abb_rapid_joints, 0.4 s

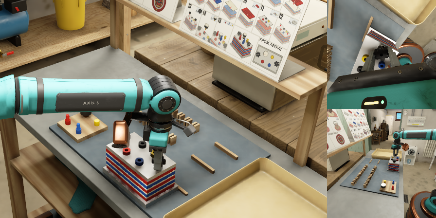R joints 28 -5 102 0 83 -157, 544 -262 146, 0 0 -100, -78 -63 0, 36. Base. Camera -331 -1087 1146, 60 56 -56, 71 -71 5
MoveAbsJ [28.4,-4.5,101.8,-0.1,82.7,-157.3], vmax, fine, tool0;
g_MoveTo 35.9;
Set_base [0.0,0.0,0.0];

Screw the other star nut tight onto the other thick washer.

MoveAbsJ [28.4,-4.4,101.8,0.1,82.7,-102.1], vmax, fine, tool0;
g_MoveTo 0.2;
Set_base [0.0,0.1,0.0];
